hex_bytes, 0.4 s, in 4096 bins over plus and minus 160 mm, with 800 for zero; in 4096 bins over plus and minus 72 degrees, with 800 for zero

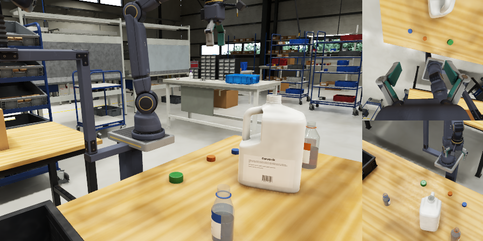R 124 -33 979, 6 100 2, -47 5 -88, 96. Camera 400, 0 23 97, 100 1 0

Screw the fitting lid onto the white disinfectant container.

7F884B8497C7846833000
